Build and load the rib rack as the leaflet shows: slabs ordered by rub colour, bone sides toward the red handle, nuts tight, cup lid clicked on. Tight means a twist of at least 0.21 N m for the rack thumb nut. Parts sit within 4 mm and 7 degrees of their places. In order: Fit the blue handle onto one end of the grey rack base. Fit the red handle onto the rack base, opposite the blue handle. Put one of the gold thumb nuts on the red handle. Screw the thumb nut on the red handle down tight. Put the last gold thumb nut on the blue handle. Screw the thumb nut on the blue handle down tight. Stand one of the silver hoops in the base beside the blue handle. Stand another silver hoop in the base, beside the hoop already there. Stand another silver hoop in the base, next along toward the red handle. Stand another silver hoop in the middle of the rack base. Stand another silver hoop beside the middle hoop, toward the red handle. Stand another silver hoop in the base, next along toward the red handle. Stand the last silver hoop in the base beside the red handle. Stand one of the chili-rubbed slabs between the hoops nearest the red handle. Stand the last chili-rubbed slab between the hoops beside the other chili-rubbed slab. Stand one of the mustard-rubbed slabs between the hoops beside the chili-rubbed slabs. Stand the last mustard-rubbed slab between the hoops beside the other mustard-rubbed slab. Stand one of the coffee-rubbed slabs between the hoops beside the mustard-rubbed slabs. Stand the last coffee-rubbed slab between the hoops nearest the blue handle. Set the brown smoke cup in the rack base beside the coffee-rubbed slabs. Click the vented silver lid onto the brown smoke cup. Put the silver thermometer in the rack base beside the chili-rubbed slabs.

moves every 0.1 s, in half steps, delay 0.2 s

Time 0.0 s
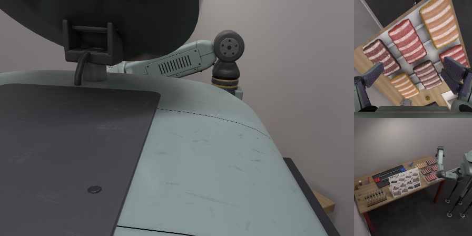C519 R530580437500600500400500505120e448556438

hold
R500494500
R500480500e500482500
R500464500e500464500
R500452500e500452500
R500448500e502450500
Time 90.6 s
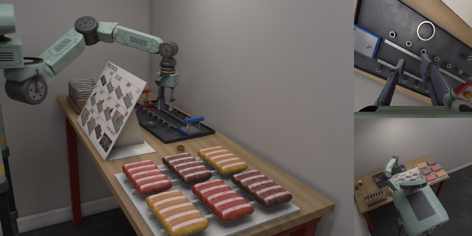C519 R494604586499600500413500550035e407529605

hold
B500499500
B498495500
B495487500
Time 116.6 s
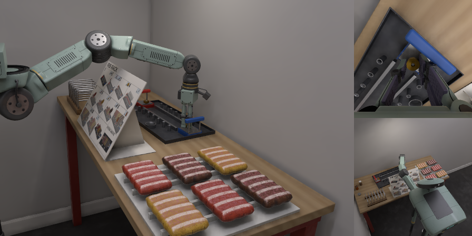C519 R518614565500600500468500405027e429537556

hold
hold
R500496502500514500500
R500496502500548500500
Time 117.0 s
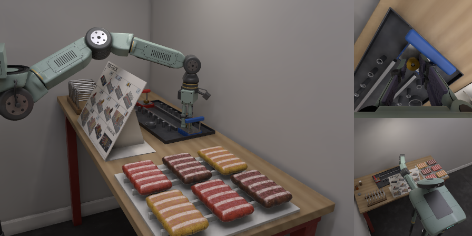C519 R518614565500600500468500405027e429535554

R498496501500578500500
R498496501500592500500
R500496502500596500500
R500496500500596500500
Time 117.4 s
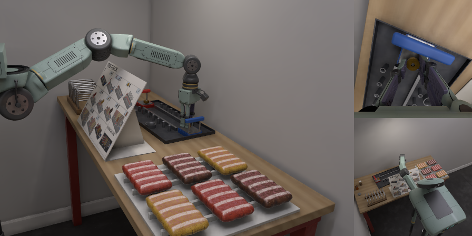C519 R517614565500600500427500431027e428537556

R500496502500596500500
R500496502500594500500
R500496502500594500500
R500496502500596500500
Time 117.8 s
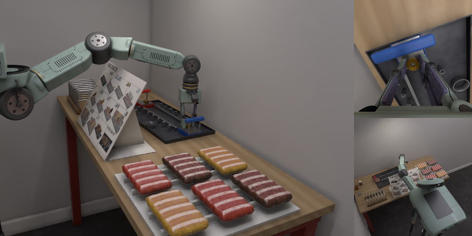C519 R517614565500600500400500494027e428541559

R500496502500596500500
R500496502500596500500
R500496500500594500500
R500496500500566500500
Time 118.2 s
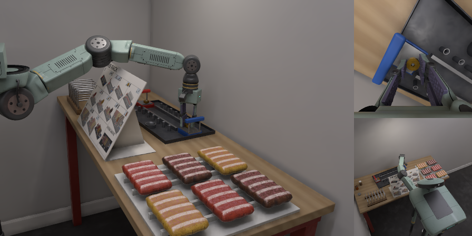C519 R517614565500600500420500560027e427544562

R500496500500530500500
hold
hold
Re500488492
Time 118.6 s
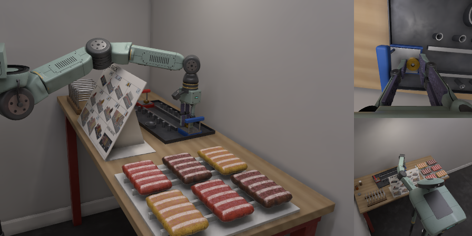C519 R517614565500600500441500581027e427546563

Re502474482
Re504466474
Re505464470
Re506466468
